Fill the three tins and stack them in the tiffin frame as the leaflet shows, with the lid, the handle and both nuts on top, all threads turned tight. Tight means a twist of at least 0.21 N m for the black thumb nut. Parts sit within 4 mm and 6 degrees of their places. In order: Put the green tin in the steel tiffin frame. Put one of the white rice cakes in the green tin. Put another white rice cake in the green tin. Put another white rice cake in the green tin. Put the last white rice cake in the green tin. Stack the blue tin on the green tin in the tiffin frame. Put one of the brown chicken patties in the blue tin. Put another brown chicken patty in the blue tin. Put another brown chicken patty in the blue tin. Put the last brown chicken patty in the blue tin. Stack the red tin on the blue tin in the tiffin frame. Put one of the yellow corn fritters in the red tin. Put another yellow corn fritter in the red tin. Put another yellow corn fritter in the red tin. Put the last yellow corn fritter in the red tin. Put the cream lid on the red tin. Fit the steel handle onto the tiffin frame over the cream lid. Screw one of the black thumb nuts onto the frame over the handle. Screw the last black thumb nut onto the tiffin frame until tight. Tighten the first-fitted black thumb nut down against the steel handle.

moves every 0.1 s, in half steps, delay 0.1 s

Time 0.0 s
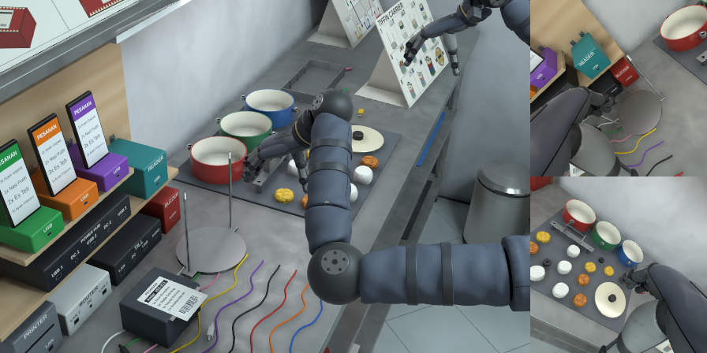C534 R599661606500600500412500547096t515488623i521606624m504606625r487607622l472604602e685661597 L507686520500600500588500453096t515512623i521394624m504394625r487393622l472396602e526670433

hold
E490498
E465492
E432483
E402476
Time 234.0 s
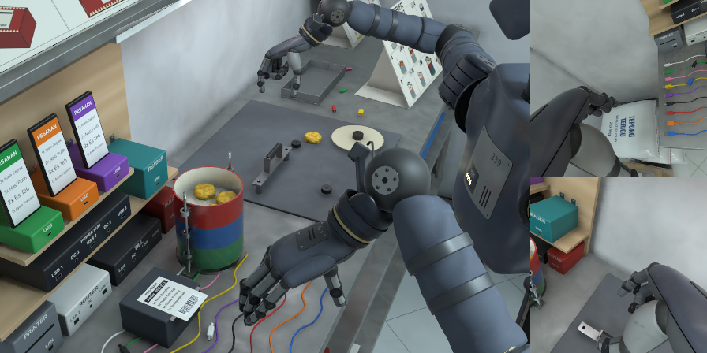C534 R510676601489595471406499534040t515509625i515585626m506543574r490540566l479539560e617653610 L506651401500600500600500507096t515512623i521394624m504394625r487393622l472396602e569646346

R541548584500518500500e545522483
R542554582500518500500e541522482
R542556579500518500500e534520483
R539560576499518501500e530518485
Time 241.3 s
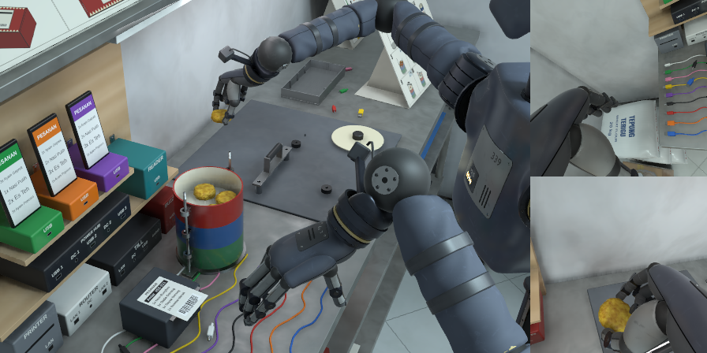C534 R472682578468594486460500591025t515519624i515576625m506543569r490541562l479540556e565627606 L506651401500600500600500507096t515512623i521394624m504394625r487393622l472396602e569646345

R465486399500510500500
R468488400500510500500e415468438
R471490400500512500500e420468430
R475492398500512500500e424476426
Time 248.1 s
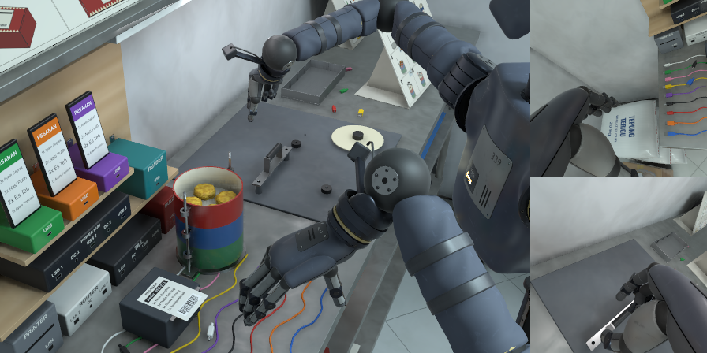C534 R495685595480598498497501600027t515517624i515576625m506544574r490540566l479539560e575631610 L506651401500600500600500507096t515512623i521394624m504394625r487393622l472396602e569646345

R565520577501508493500
R568522574501508493500
R569524572501510493500
R572526572500510494500e579548503
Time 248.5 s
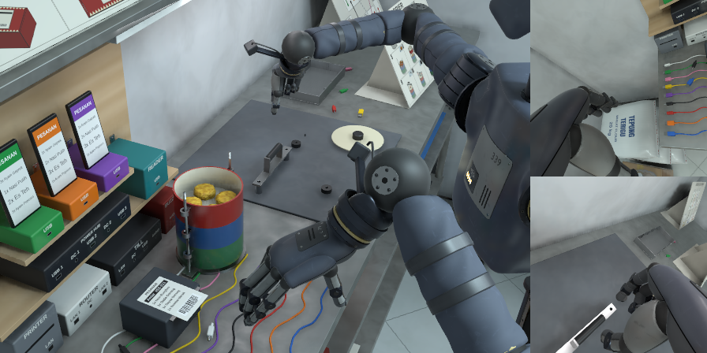C534 R510690611485599500504501600027t515517624i515576625m506544574r490540566l479539560e592641613 L506651401500600500600500507096t515512623i521394624m504394625r487393622l472396602e569646345

R572526569500508494500e576552497
R573528568500508494500
R576530565501508493500
R576530562501508493500
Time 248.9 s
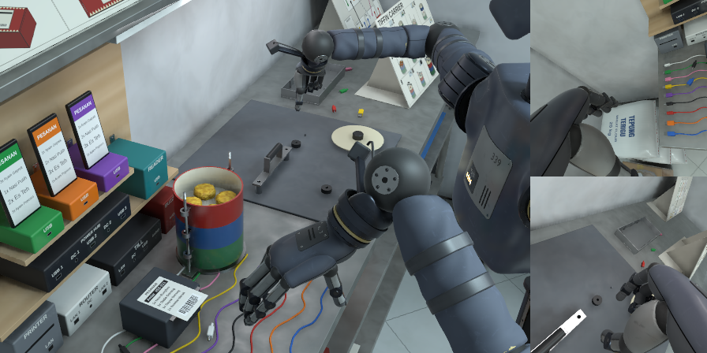C534 R526696626490599500510501600027t515517624i515576625m506544574r490540566l479539560e609651612 L506651401500600500600500507096t515512623i521394624m504394625r487393622l472396602e569646346

R576530560500508494500
R579532560500508494500e568532478
R580534558500508494500
R580536555500506494500
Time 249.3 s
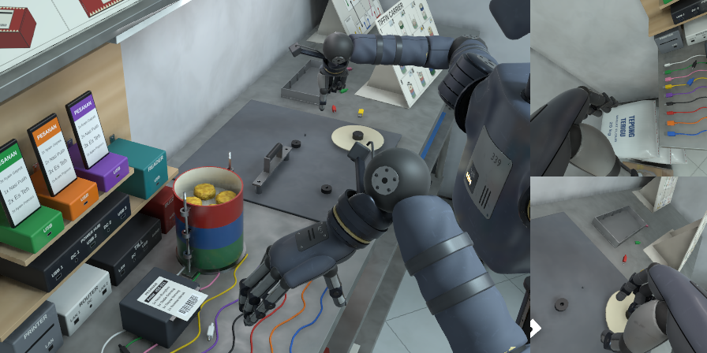C534 R544703640494600500516501599027t515517624i515576625m506544574r490540566l479539560e624657608 L506651401500600500600500507096t515512623i521394624m504394625r487393622l472396602e569646345

R580536553500506494500
R579536548500508494500e550512476
R571532540500506494500e538510479
R559526534501506496500e533506482
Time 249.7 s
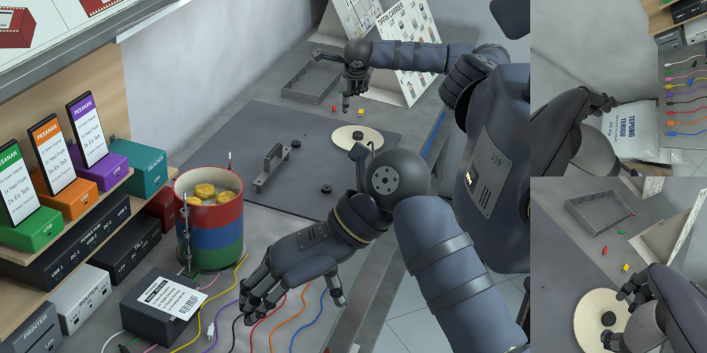C534 R561711650498600499520501598027t515517624i515576625m506544574r490540566l479539560e635659602 L506651401500600500600500507096t515512623i521394624m504394625r487393622l472396602e569646346

R548520528e527502485
R537518520500502497500e520502489
R523510511500502497500
hold
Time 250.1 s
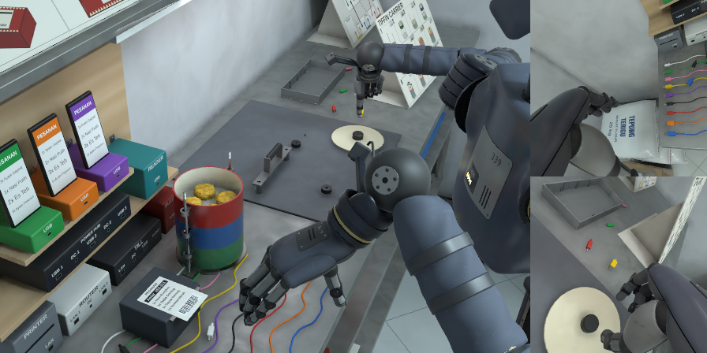C534 R569715655500600500522500597027t515517624i515576625m506544574r490540566l479539560e639660600 L507651401500600500600500507096t515512623i521394624m504394625r487393622l472396602e569646346

hold
hold
hold
R500512500
R500528500
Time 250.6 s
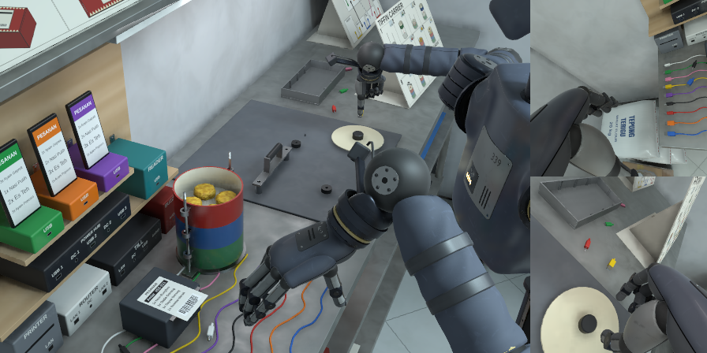C534 R569715655500600500523500597027t515517624i515576625m506544574r490540566l479539560e639660600 L506651401500600500600500507096t515512623i521394624m504394625r487393622l472396602e569646346

R497552500
R497570500
R499574501e487524499
R500568500e489524497
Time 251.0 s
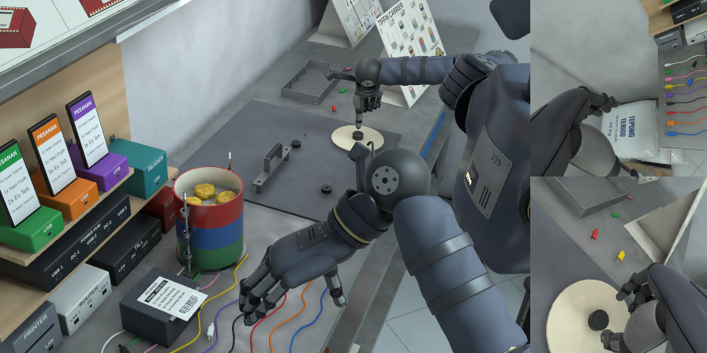C534 R569729655501600500522500597027t515517624i515576625m506544574r490540566l479539560e637663600 L506651401500600500600500507096t515512623i521394624m504394625r487393622l472396602e569646346

R500550500500502503500
R500530500
R500514500500500500500
hold
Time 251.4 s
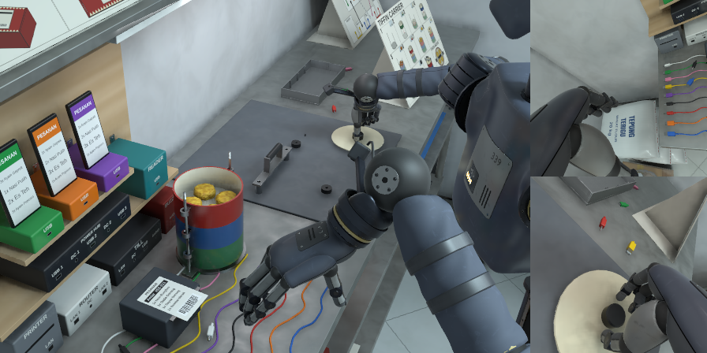C534 R569737655500600500523500597027t515517624i515576625m506544574r490540566l479539560e635665600 L506651401500600500600500507096t515512623i521394624m504394625r487393622l472396602e569646345

hold
R501500499t500504500i500496500
Rt500505500i500495500
hold
Rt500504500i500495500
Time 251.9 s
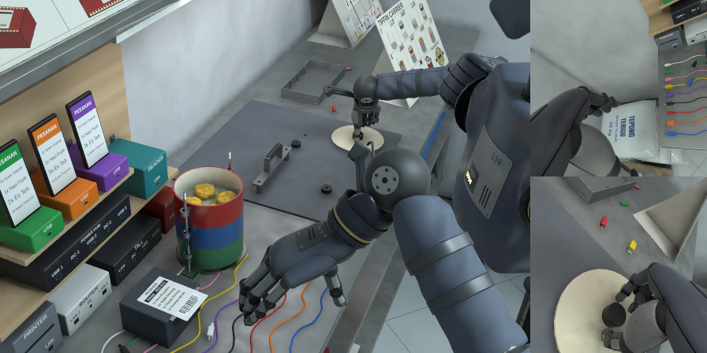C534 R569737655500600500523500597022t515521624i515573625m506544574r490540566l479539560e635665600 L506651401500600500600500507096t515512623i521394624m504394625r487393622l472396602e569646345

Rt500503500i500496500
Rt500503500i500495500
Rt500504500i500495500
Rt500499500i500495500
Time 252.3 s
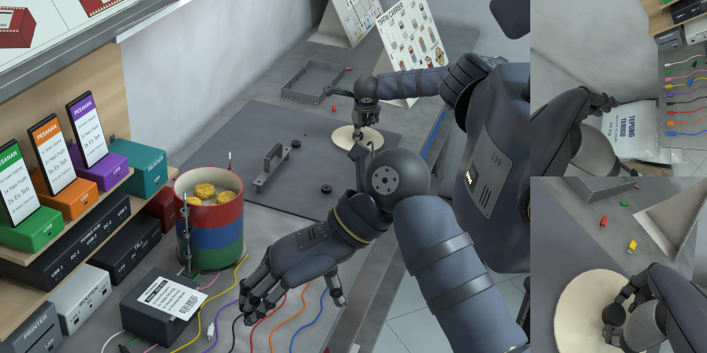C534 R569737655500600500523500597017t515524624i515568626m506544574r490540566l479539560e635665600 L506651400500600500600500507096t515512623i521394624m504394625r487393622l472396602e569646345

Rt500503499i500496499r500500499
Rt501511497i502489497m500500498r500500497l500500498
Rt502519495i503482494m500500497
Rt502520495i503482494m500500497r500500497l501500497
Ri502481494m500500497r500500497
Rm500500497l501501498
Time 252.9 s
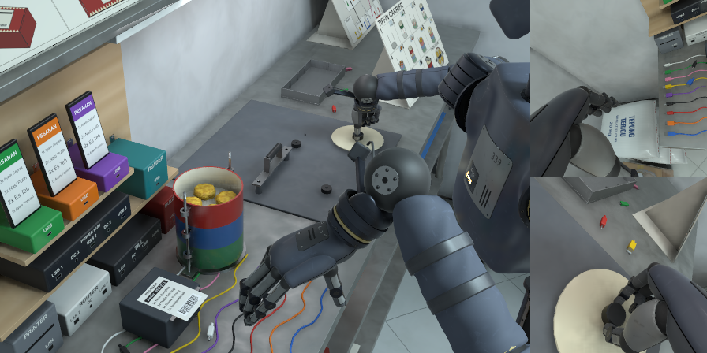C534 R569737655500600500523500597014t515526624i516567625m506544571r491540563l479539557e635665600 L506651401500600500600500507096t515512623i521394624m504394625r487393622l472396602e569646345

Rm500500497r500500497l500500498
Rm500500497l500500498
Rm500500497r499500497l500500498
R500498500
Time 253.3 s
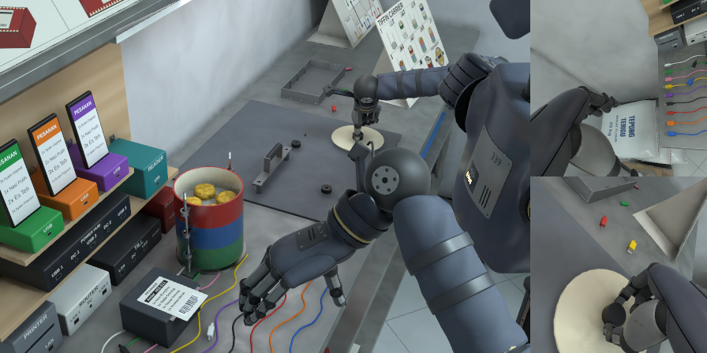C534 R569737655500600500523500597014t515526624i515566625m507544567r491540560l479540554e635665600 L506651401500600500600500507096t515512623i521394624m504394625r487393622l472396602e569646345

R500490500m500500497r500501498l500501498
R500476500
R500454500
R497432500m500501499r499501499l500501499
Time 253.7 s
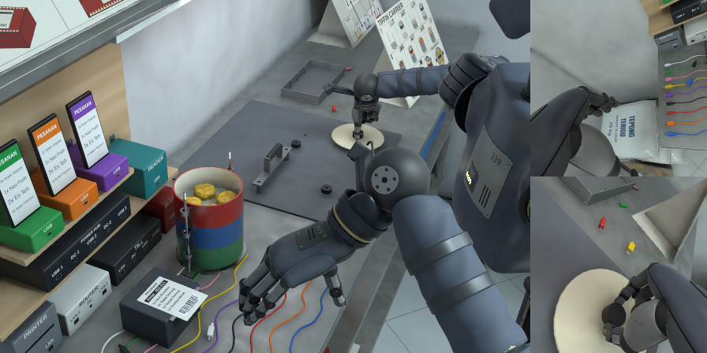C534 R569734655500600500523500597014t515526624i515566625m507544564r490541558l479541552e636663600 L506651401500600500600500507096t515512623i521394624m504394625r487393622l472396602e569646345

R490414496500498500500
R477406494500494500500e500482506
R448420490500486500500r500501499l500500499e479486516
R421440483500478500500e456484527
